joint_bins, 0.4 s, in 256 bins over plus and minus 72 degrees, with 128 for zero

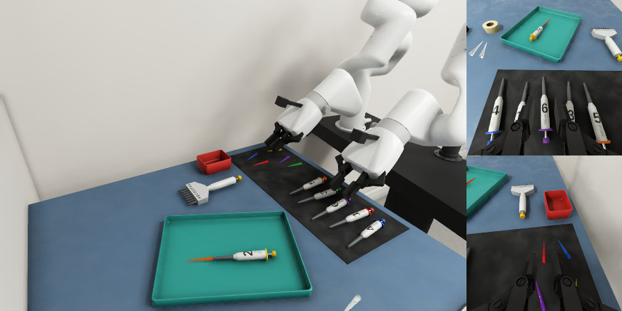R joints 86 32 -47 139 37 -24 9, 562 -88 65, 79 3 -62, 4 -100 0, 22. L joints 110 38 -73 154 25 -18 35, 516 165 67, 77 13 -62, 17 -98 1, 32. Camera 970 611 464, -32 -81 -49, -93 36 1

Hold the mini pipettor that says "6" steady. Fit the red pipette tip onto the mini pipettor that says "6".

128 128 128 128 128 128 128 63 135 132 126 129 133 133 130 91
